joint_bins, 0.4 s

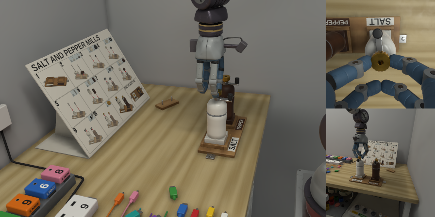R joints 30 5 125 0 51 -121, 630 -196 1021, 0 0 -100, -1 100 0, 18, tips 18 -17 146, 18 18 146, -18 6 142, -18 -6 142. Torso joints 381. Base. Camera 435 616 1376, 34 -83 -44, -93 -36 -6

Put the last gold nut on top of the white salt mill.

128 128 128 128 128 128 54 128 112 132 128 148 134 128 137 130 128 119 130 128 128 128 128
